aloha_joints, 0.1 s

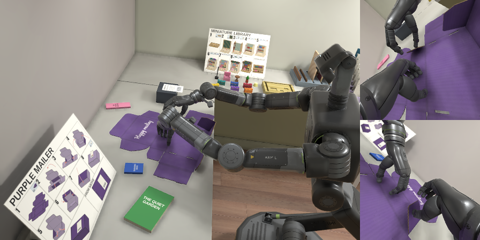R joints 66 25 -44 78 53 -43 -2, 710 -81 846, 38 27 -88, 72 51 47, 44, tips 14 17 125, 21 76 125, 4 76 125, -12 76 122, -28 79 109. L joints 82 6 -47 40 73 -73 -46, 683 33 797, 0 0 -100, -38 93 0, 44, tips 15 -18 124, 21 -77 125, 4 -76 125, -12 -77 122, -28 -78 110. Torso joints 177. Base. Camera 367 1104 1658, 20 -81 -56, -95 -30 9
[1.425, 0.101, -0.825, 0.694, 1.273, -1.267, -0.810, 0.45, 0.015, -0.018, 0.124, 0.021, -0.077, 0.125, 0.004, -0.076, 0.125, -0.012, -0.077, 0.122, -0.028, -0.078, 0.110, 1.143, 0.430, -0.770, 1.355, 0.933, -0.754, -0.038, 0.46, 0.014, 0.017, 0.125, 0.021, 0.076, 0.125, 0.004, 0.076, 0.125, -0.012, 0.076, 0.122, -0.028, 0.079, 0.109, 0.177, 0.000, 0.000, 0.000]

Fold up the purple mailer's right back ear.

[1.413, 0.102, -0.826, 0.688, 1.271, -1.258, -0.824, 0.43, 0.011, -0.020, 0.124, 0.020, -0.076, 0.125, 0.003, -0.076, 0.125, -0.012, -0.076, 0.122, -0.028, -0.079, 0.110, 1.119, 0.384, -0.793, 1.322, 0.878, -0.709, -0.017, 0.45, 0.016, 0.018, 0.125, 0.021, 0.075, 0.125, 0.004, 0.076, 0.125, -0.012, 0.076, 0.122, -0.028, 0.079, 0.109, 0.176, 0.000, 0.000, 0.000]
